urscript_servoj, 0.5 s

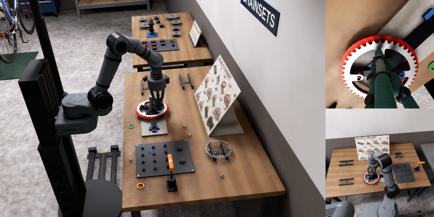R joints 23 -48 20 115 -14 52 14, 497 73 62, 0 0 -100, -6 -100 0, 16. Torso joints 722. Base. Camera 448 -1403 1070, 4 82 -57, 100 -8 -5
servoj([0.4062, -0.8372, 0.3542, 2.0010, -0.2395, 0.9157, 0.2492])
rq_move(223)
set_torso([0.722])
set_base([0.000, 0.000, 0.0000])

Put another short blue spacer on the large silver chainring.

servoj([0.4078, -0.8391, 0.3649, 2.0071, -0.2336, 0.8952, 0.2548])
rq_move(232)
